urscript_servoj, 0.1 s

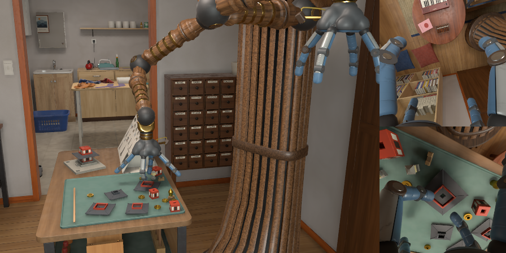R joints 72 60 -133 109 44 -67 22, 439 -283 64, 0 0 -100, 80 60 0, 56, tips 0 -38 168, 146 0 158, 0 38 168, -144 0 159. L joints -15 88 74 118 -96 -105 -13, 472 564 607, 0 0 -100, 0 -100 0, 195, tips 0 110 179, 110 0 179, 0 -110 179, -110 0 179. Torso joints 600. Base. Camera 1467 983 721, -69 -67 -25, -70 72 1
servoj([1.2587, 1.0528, -2.3128, 1.9108, 0.7695, -1.1678, 0.3891]) # right
rq_move(182) # right
set_thumb([0.000, -0.038, 0.168]) # right
set_index([0.146, 0.000, 0.158]) # right
set_middle([0.000, 0.038, 0.168]) # right
set_ring([-0.144, 0.000, 0.159]) # right
servoj([-0.2664, 1.5432, 1.2832, 2.0529, -1.6821, -1.8345, -0.2268]) # left
rq_move(0) # left
set_thumb([0.000, 0.110, 0.179]) # left
set_index([0.110, 0.000, 0.179]) # left
set_middle([0.000, -0.110, 0.179]) # left
set_ring([-0.110, 0.000, 0.179]) # left
set_torso([0.600])
set_base([0.000, 0.000, 0.0000])

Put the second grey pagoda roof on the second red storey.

servoj([1.2446, 1.0351, -2.3321, 1.8628, 0.7567, -1.1314, 0.3875]) # right
set_ring([-0.147, 0.000, 0.157]) # right
servoj([-0.2668, 1.5425, 1.2840, 2.0534, -1.6812, -1.8340, -0.2266]) # left
set_base([0.000, 0.000, -0.0003])
